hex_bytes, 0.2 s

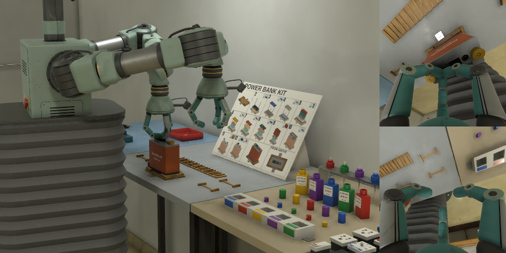R 65 377 1839, 0 100 0, -34 0 -94, 45, tips 0 -31 133, 27 15 133, -26 15 133. L -98 463 2051, 1 100 0, 47 -1 -88, 0, tips 0 8 128, 6 -4 128, -6 -4 128. Base. Camera 577, 0 20 98, 100 1 0

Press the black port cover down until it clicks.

800800800800800800AF780080080080080080080080080080B8057AA800800800FFF800800800800800800800800800800800800
